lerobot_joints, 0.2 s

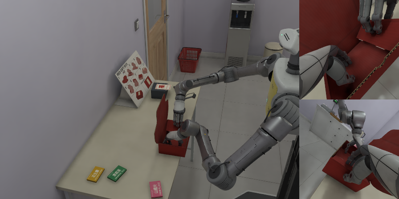R joints 40 43 -44 93 101 -61 -59, 599 -111 915, -1 28 -96, -5 96 28, 35, tips 14 25 134, 25 74 136, 6 78 136, -12 72 132. L joints 35 31 -61 105 15 -70 61, 601 54 868, -2 -3 -100, -97 25 1, 37, tips 14 -23 134, 25 -76 135, 6 -77 134, -11 -80 132. Torso joints 826. Base. Camera 328 1319 2064, 26 -79 -55, -96 -28 -5
{"right_j1.pos": 40.3, "right_j2.pos": 42.5, "right_j3.pos": -43.6, "right_j4.pos": 93.0, "right_j5.pos": 101.0, "right_j6.pos": -60.9, "right_j7.pos": -58.7, "right_grip.pos": 34, "right_thumb_x.pos": 14.3, "right_thumb_y.pos": 24.8, "right_thumb_z.pos": 134.1, "right_index_x.pos": 25.0, "right_index_y.pos": 73.9, "right_index_z.pos": 135.6, "right_middle_x.pos": 6.4, "right_middle_y.pos": 78.1, "right_middle_z.pos": 135.5, "right_ring_x.pos": -11.7, "right_ring_y.pos": 72.3, "right_ring_z.pos": 131.6, "left_j1.pos": 35.4, "left_j2.pos": 30.6, "left_j3.pos": -61.3, "left_j4.pos": 104.8, "left_j5.pos": 15.2, "left_j6.pos": -70.4, "left_j7.pos": 60.6, "left_grip.pos": 36, "left_thumb_x.pos": 14.1, "left_thumb_y.pos": -23.1, "left_thumb_z.pos": 133.7, "left_index_x.pos": 24.8, "left_index_y.pos": -76.1, "left_index_z.pos": 134.7, "left_middle_x.pos": 6.5, "left_middle_y.pos": -77.2, "left_middle_z.pos": 134.1, "left_ring_x.pos": -11.2, "left_ring_y.pos": -79.5, "left_ring_z.pos": 131.6, "t1.pos": 826.3, "forward.pos": 0.0, "left.pos": 0.0, "turn_left.pos": 0.0}

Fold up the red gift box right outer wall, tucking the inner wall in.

{"right_j1.pos": 42.7, "right_j2.pos": 42.2, "right_j3.pos": -47.8, "right_j4.pos": 94.0, "right_j5.pos": 94.7, "right_j6.pos": -61.1, "right_j7.pos": -52.9, "right_grip.pos": 17, "right_thumb_x.pos": 14.4, "right_thumb_y.pos": 32.0, "right_thumb_z.pos": 133.1, "right_index_x.pos": 24.0, "right_index_y.pos": 71.6, "right_index_z.pos": 134.7, "right_middle_x.pos": 6.4, "right_middle_y.pos": 76.1, "right_middle_z.pos": 134.5, "right_ring_x.pos": -11.7, "right_ring_y.pos": 70.9, "right_ring_z.pos": 131.7, "left_j1.pos": 34.6, "left_j2.pos": 30.3, "left_j3.pos": -61.8, "left_j4.pos": 103.4, "left_j5.pos": 14.3, "left_j6.pos": -68.8, "left_j7.pos": 60.6, "left_grip.pos": 33, "left_thumb_x.pos": 14.0, "left_thumb_y.pos": -26.7, "left_thumb_z.pos": 133.8, "left_index_x.pos": 24.3, "left_index_y.pos": -76.9, "left_index_z.pos": 135.1, "left_middle_x.pos": 6.7, "left_middle_y.pos": -77.3, "left_middle_z.pos": 135.1, "left_ring_x.pos": -11.1, "left_ring_y.pos": -79.6, "left_ring_z.pos": 131.6, "t1.pos": 825.0, "forward.pos": -0.1, "left.pos": 0.0, "turn_left.pos": 0.0}
